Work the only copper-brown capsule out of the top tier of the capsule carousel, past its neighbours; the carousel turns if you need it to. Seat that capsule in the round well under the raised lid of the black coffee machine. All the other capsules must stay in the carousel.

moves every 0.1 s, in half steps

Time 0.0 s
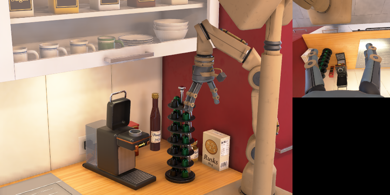C516 R547613613500600500422500437106t500437622i510562623m490562623e589588602

R501500504
R501500512501500502500t500506500i500494500m500494500
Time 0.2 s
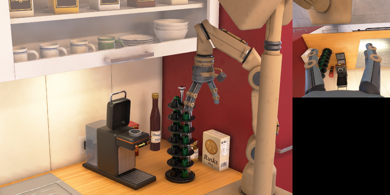C516 R547613614500600500422500437106t500437622i510562623m490562623e589588602

R502502523503502505500t500512500i500489500m500489500
R504504544508504509500t500511500i500489500m500489500
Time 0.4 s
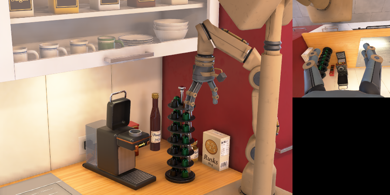C516 R547614617497600502422499438095t500445623i510554624m490554624e590588602

R506508564514506513500t500510499i500490499m500490499
R508510585516506516500t500507499i500490499m500490499
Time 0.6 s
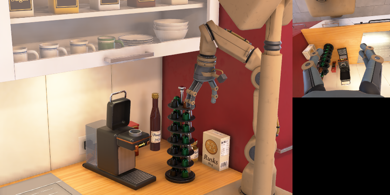C516 R548615624492599507420498440083t500450622i510548623m490548623e592588601

R508510599520506518500t500506500i500489500m500489500
R505510606522508521500t500505500i500488500m500488500
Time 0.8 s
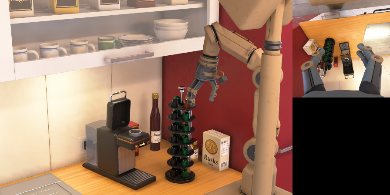C516 R548615633487598512419497441076t500453622i510543623m490543623e593588600

R506512608522508521500t500506500i500488500m500488500
R508512609522508521500t500507500i500488500m500488500
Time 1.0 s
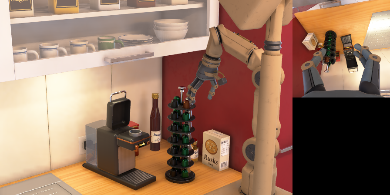C516 R549617644480596520418494443066t500456622i510536623m490536623e593588600

R508512609522508521500t500508500i500489500m500489500
R508512609521508520500t500509500i500495500m500495500
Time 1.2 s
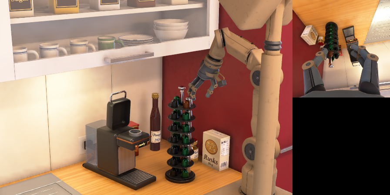C516 R549618659471591529417491445052t500462622i510529623m490529623e592588601

R508512609518508519500t500509500i500496500m500496500
R505514606518506519500t500509500
